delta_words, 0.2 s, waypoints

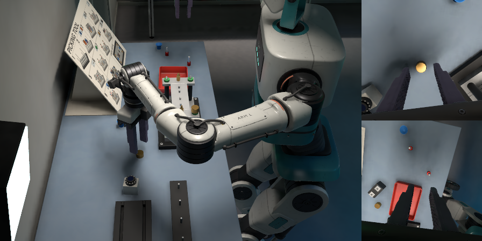R 20 752 1481, 0 100 0, 99 0 12, 32. L -116 930 964, 0 100 0, 47 0 88, 48. Base. Camera 981, 1 65 76, 100 -2 0

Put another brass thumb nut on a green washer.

R right 0 L right 1 down 18 near 1 tipaway 0 B500500500
